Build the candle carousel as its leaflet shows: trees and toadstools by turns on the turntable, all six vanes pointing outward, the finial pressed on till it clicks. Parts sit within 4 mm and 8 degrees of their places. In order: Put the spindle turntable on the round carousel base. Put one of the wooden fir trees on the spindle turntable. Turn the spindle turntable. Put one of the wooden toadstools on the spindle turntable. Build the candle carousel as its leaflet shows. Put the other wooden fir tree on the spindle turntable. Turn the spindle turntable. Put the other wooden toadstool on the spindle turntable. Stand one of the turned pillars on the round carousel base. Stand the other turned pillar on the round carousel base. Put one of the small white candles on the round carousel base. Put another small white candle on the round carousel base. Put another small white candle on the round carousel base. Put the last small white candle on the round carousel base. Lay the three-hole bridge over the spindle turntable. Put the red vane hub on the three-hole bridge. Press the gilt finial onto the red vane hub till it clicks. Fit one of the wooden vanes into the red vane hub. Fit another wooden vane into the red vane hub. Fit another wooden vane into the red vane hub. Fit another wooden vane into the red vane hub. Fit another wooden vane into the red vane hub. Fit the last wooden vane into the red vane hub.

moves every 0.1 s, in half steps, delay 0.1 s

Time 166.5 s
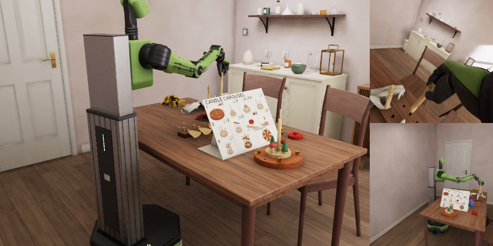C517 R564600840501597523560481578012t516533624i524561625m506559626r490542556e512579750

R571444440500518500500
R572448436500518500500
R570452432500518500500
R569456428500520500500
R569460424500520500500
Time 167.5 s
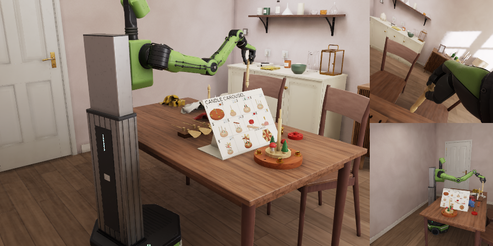C517 R600577802509597521584481551012t516533624i524561625m506559626r490542556e531573736

R554482408500522500500
R552486406500522500500
R552488404498522500500
R548492403498524500500t500512497m500493497r499501499
R545496401500524500500
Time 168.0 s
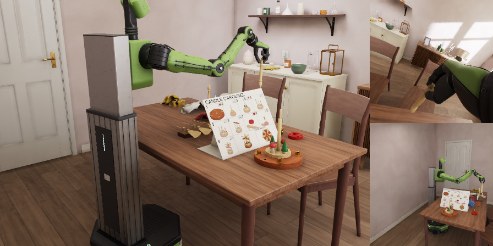C517 R617572775514597518593481531012t516533624i524561625m506559626r490543556e541574722

R543498399500526500500
R539500398500526500500
R537502396500526500500t500513496
R535506397500526500500i499494498
R530510395500528500500
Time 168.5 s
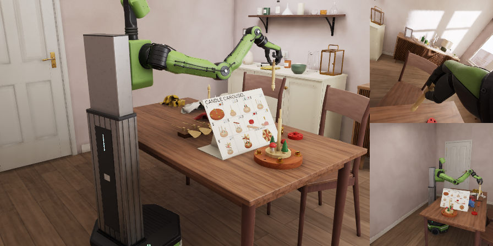C517 R628573749518597515598481508012t515532624i524561625m506559625r489543555e547576707

R526512396498528500500t500514495
R524514396498528500500
R520518396500530500500i498493498m500492496
R516522395500532500500
R514524395500532500500t501515495
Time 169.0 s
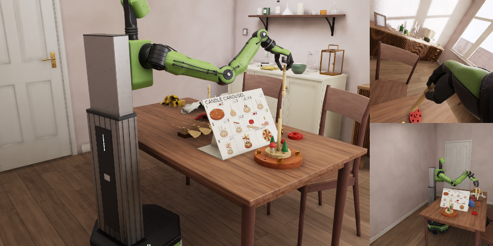C517 R634576724520597510597481484012t515532624i523560625m507559625r489543555e550579694

R512528395498532500500
R509530398498532500500t501516495
R505534398500534500500
R501538401500536500500t501517495
R497544404500536500500
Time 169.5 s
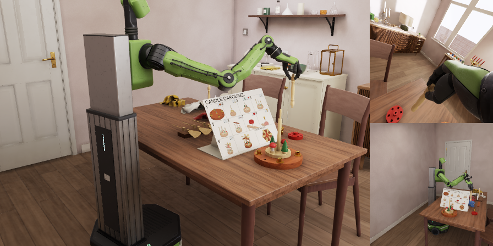C517 R637584697522597503587481455012t515532624i523560625m507559625r489543555e550582678

R494546408500536500500
R491546414500536500500
R489548419500536500500
R486552423498536500500
R480552428498536500500
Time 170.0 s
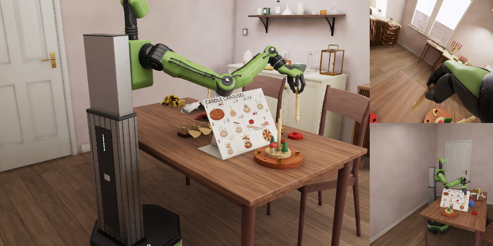C517 R636597673522597496568481429012t515533624i523561625m507559625r489543555e547585664

R477552434500536500500
R474552439500536500500
R472550445500534500500
R471548451500532500500
R471542462500530502500
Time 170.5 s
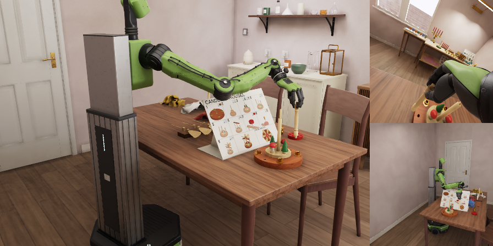C517 R630611656520597489542481411012t515533624i523561625m507559625r489543555e544587656

R474534471500526502500
R479528481500518500500
R484526488498514500500
R489518491
R494508497500504500500
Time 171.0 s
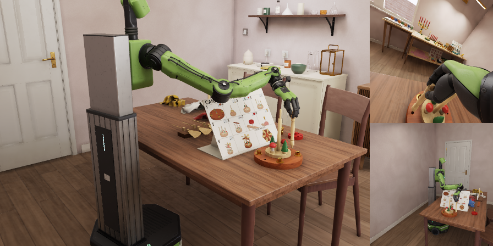C517 R625620650517597485524481405012t515533624i523561625m507559625r489543555e542590654

R498500500500502500500
hold
hold
hold
R500500500502504502500
R498500500506510503500
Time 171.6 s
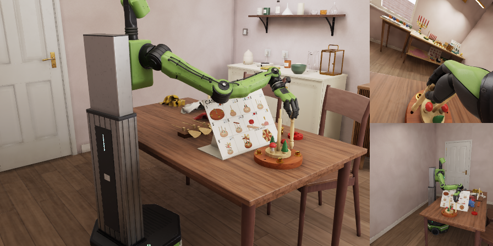C517 R624620650517597485523481405012t515533624i523561625m507559625r489543555e542590653

R498502500506512501500
R498504500
R498506500
R500506500
R500506500
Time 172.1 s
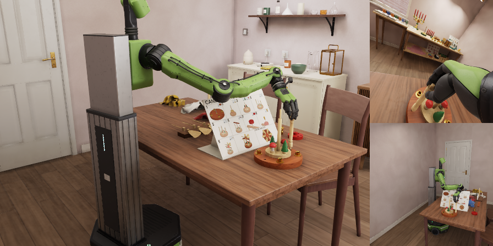C517 R624621650515598488518485403012t515533624i523561625m507559625r489543555e543590655

R500508500
R500508500
R500508500
R498508502
R498510502
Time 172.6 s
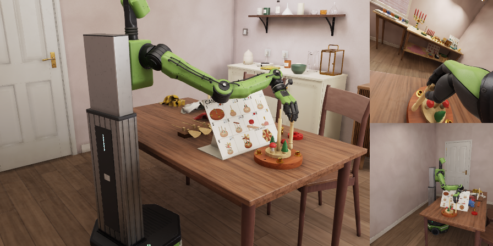C517 R624623650515598488518485403012t515533624i523561625m507559625r489543555e542590656

R500510500
R500510500
R500506500
hold
R500500500500500502500
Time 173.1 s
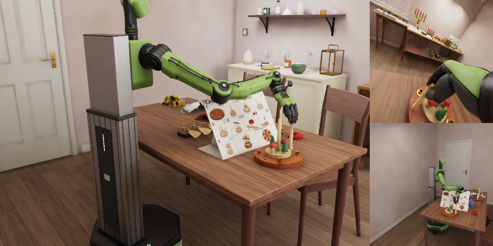C517 R624626650515598488518485403012t515533624i523561625m507559625r489543555e542591656

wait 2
Rt500509498i500496499m499496499
Rt500499500i500499500m500499500
Rt500499500i500502500m500501500
Rt500498500i499503500m501503500
Rt500497500i500504500m500504500
Rt500493500i500508500m500510500r500499502
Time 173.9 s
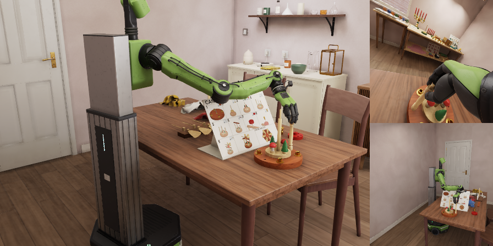C517 R624626650514598488518485403016t515530625i523563625m507561625r489543555e542591656

Ri500506500m500508500r500499505
Ri500504500m500505500r500499506
Rr501499505
Rr501499505
Rr500499504
